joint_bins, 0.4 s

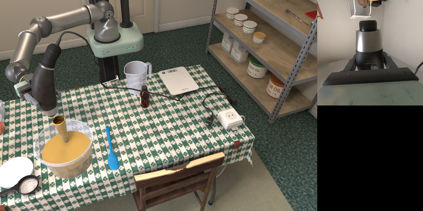R joints 68 82 85 58 12 39 -96, 761 -333 339, 88 47 2, -47 88 -6, 71. Torso joints 494. Base. Camera 1511 -201 965, -67 25 -70, 34 94 1

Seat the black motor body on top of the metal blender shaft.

130 135 129 136 128 122 121 142 128 128 128 128
